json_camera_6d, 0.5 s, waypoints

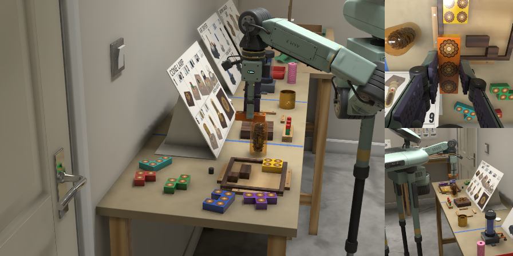R 163 -50 1577, -1 94 35, -21 34 -91, 26. Base. Camera 680, 0 -94 -35
{"arm": {"position": [0.163, -0.050, 1.577], "rotation": [0.977, 0.081, -0.197, -0.213, 0.344, -0.914], "gripper": 0.026}, "base": [0.000, 0.000, 0.000]}

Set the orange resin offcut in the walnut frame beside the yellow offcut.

{"arm": {"position": [0.160, 0.026, 1.604], "rotation": [0.977, 0.081, -0.197, -0.213, 0.344, -0.914], "gripper": 0.017}, "base": [0.000, 0.000, 0.000]}
